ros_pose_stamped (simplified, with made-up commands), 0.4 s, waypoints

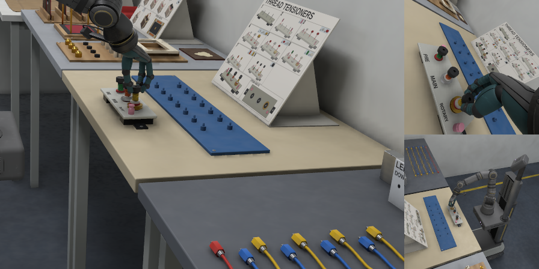R 427 -67 77, 0 0 -100, 89 45 0, 17, tips 12 23 104, 21 52 106, 6 54 105. Base. Camera 35 -1536 470, 34 89 -31, 94 -33 8
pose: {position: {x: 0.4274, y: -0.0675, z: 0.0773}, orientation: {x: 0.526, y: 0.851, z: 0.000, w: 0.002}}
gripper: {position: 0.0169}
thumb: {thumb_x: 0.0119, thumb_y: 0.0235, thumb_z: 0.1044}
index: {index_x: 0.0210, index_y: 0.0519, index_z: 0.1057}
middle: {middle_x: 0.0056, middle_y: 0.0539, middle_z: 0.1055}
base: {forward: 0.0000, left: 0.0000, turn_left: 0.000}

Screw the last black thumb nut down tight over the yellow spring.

pose: {position: {x: 0.4257, y: -0.0666, z: 0.0750}, orientation: {x: 0.755, y: 0.655, z: 0.000, w: -0.004}}
gripper: {position: 0.0005}
thumb: {thumb_x: 0.0159, thumb_y: 0.0471, thumb_z: 0.0961}
index: {index_x: 0.0181, index_y: 0.0383, index_z: 0.1004}
middle: {middle_x: 0.0045, middle_y: 0.0404, middle_z: 0.0995}
base: {forward: 0.0001, left: -0.0004, turn_left: -0.001}
